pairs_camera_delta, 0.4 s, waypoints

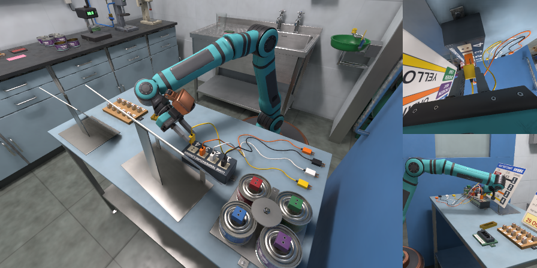R -43 7 683, 70 72 0, 58 -56 60, 24. Base. Camera 584, -2 -74 -67

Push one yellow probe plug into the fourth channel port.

position x=+0 y=+9 z=+8 rotation rx=+0.1 ry=-0.7 rz=+0.1 grip=-24 | base forward=+0 left=+0 turn_left=+0.0
